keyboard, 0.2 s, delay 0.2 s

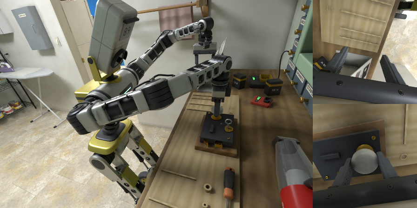R 211 426 590, -2 100 0, 35 1 94, 51. L 222 319 856, 0 100 0, -92 0 40, 70. Base. Camera 539, -7 52 85, 99 14 0

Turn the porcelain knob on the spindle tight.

R> z15
